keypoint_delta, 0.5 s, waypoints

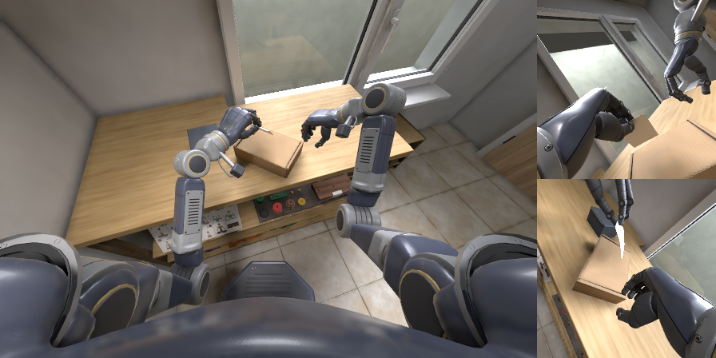R 147 444 427, -5 100 4, -76 -7 65, 26, tips 15 26 124, 21 67 125, 4 68 125, -13 68 122, -27 70 109. L -38 387 436, 44 64 63, -37 77 -53, 0, tips 15 -39 124, 21 -52 125, 4 -52 125, -12 -48 121, -27 -49 110. Base. Head 0 58. Camera 1377, 0 85 53, 100 0 0

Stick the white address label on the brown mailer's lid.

R500500499497500504504501498t500500500i500500500m500501501l500500500 L502552498538449518534443510t500498499i500501499m500501499r500499501l500499500 B500501500 E499500
